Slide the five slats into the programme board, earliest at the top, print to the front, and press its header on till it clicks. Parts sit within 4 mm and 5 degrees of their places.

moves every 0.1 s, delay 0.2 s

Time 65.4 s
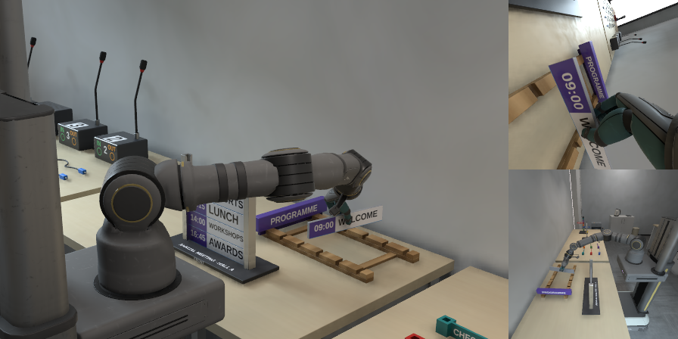C517 R558658646540587528445498584003t513531604i520547605m505547605e518597546

R500493500
hold
hold
hold
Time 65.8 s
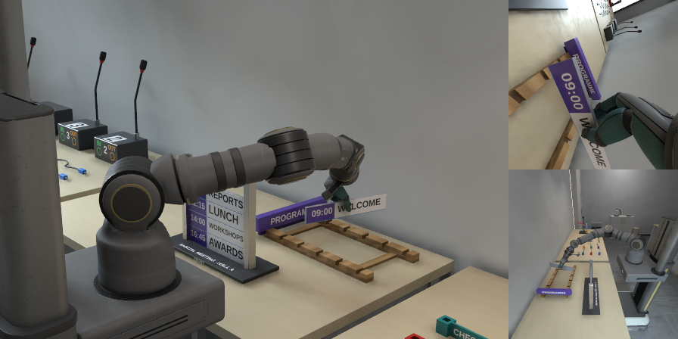C517 R557649647543587524455497589003t513531604i520547605m505547605e518589545

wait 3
R499499500
hold
hold
R500500500
hold
R500496500
R500490500500501500500
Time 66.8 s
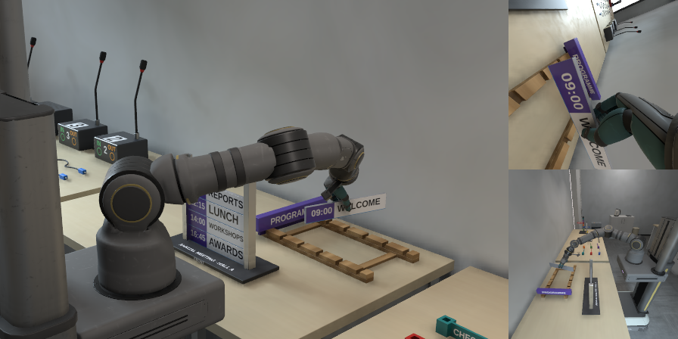C517 R557649647543587524455497589003t513531604i520547605m505547605e517589545

R500479500500504500500
R499467500500509500500
R496458501500513500500
R494453501500517500500
